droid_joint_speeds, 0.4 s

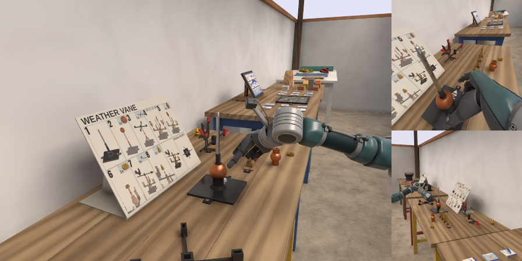R joints 56 19 -50 82 6 -81 117, 743 -76 114, 59 35 -73, 48 -88 -3, 70, tips 15 -11 123, 15 103 124, 6 44 74, -10 40 66, -22 40 59. Torso joints 610. Base. Camera 274 556 429, 68 -68 -28, -71 -70 -2

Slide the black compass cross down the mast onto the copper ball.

[-0.03, -0.08, -0.14, 0.21, -0.03, -0.16, 0.09, 0.57, 0.001, 0.040, 0.001, 0.001, -0.037, 0.000, 0.000, 0.000, 0.000, 0.000, 0.000, 0.000, 0.000, 0.000, 0.000, -0.001, 0.000, 0.000, 0.000]
